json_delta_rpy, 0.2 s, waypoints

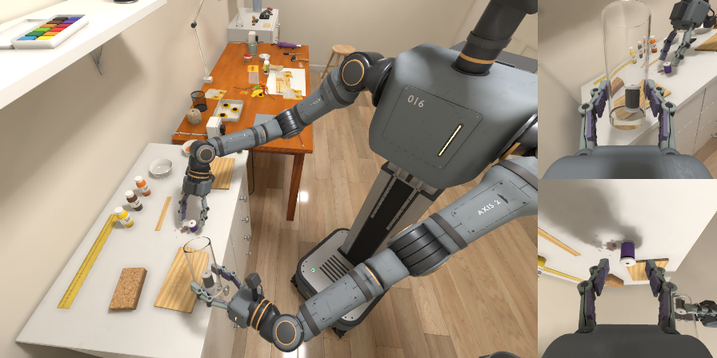R 592 -378 57, 50 29 -82, -50 87 0, 62. L 655 -145 127, 33 -94 -9, -90 -28 -34, 60. Camera 687 118 743, -44 -51 -74, -77 64 2

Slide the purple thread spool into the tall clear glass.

{"right": {"position": {"x": 2.1, "y": 1.7, "z": -4.7}, "rotation": {"roll": -0.2, "pitch": -0.1, "yaw": -0.1}}, "left": {"position": {"x": -0.2, "y": 0.0, "z": 0.7}, "rotation": {"roll": -0.1, "pitch": 0.0, "yaw": 0.0}, "grip": 0.47}}
